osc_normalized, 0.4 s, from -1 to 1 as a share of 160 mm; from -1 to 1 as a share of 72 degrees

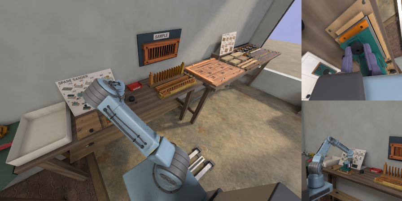R 621 33 68, -1 0 -100, -92 38 1, 23. Base. Camera 9 141 686, 61 -38 -70, -53 -85 0

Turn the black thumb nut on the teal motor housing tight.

[0.008, -0.001, 0.000, 0.000, 0.002, -0.002, 0.02, 0.000, 0.000, 0.000]
